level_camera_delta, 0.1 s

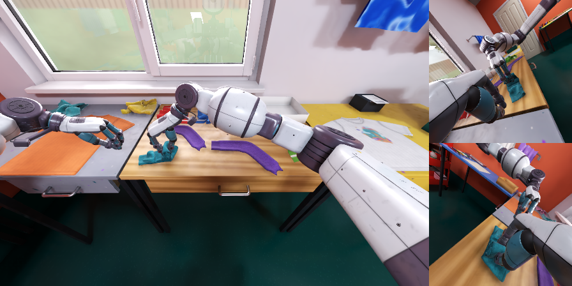R -208 421 428, -7 100 -2, -98 -7 -16, 5, tips 21 41 154, 30 66 155, 6 66 155. L -400 397 426, 34 93 12, -88 36 -29, 0, tips 19 -52 152, 30 -65 155, 6 -65 154. Base. Head 0 42. Camera 1223, 0 67 74, 100 0 0

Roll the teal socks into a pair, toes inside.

R508498501500500500495t502522493i499486494m500493496 L500500500t501499500i500502499m500500501 B500500500
